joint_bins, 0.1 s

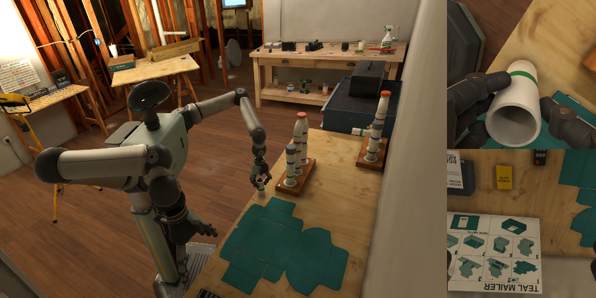R joints 11 135 -1 108 -74 42 31, 404 -498 463, 16 -1 -99, 14 99 1, 126, tips 0 -75 145, 23 74 147, 0 74 147, -23 74 147. L joints 99 42 -119 110 -66 -1 -11, 474 224 90, 0 0 -100, 97 22 0, 35, tips 0 23 143, 23 -18 145, 0 -30 147, -23 -19 145. Torso joints 773. Base. Camera 665 -900 1102, -27 79 -55, 96 24 -13

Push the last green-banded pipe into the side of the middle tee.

128 128 128 128 128 128 128 255 128 128 128 128 128 128 128 128 128 128 128 128 128 128 128 128 128 128 128 41 128 128 128 128 128 128 128 128 128 128 128 128 128 128 128 128
